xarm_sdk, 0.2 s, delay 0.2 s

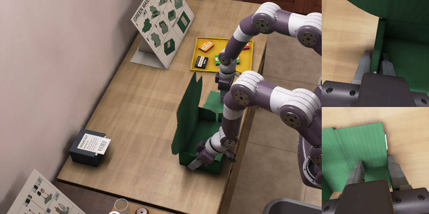R 478 -261 23, 0 6 -100, -2 -100 -6, 48. L 506 122 32, 55 14 -82, -1 -98 -18, 22. Base. Camera 189 1063 1489, 27 -61 -75, -94 -34 -7
right.set_servo_cartesian([478.0, -261.0, 23.2, -176.3, 0.2, -1.2])
right.set_gripper_position(436)
left.set_servo_cartesian([506.4, 122.1, 31.8, -167.9, -32.9, -6.9])
left.set_gripper_position(200)
base.move(0.0, 0.0, 0.0)

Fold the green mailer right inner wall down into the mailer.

right.set_servo_cartesian([479.0, -244.6, 54.5, -175.5, 0.3, -1.1])
right.set_gripper_position(413)
left.set_servo_cartesian([507.6, 120.9, 24.9, -166.4, -34.4, -7.8])
left.set_gripper_position(167)
base.move(0.0, 0.1, 0.0)
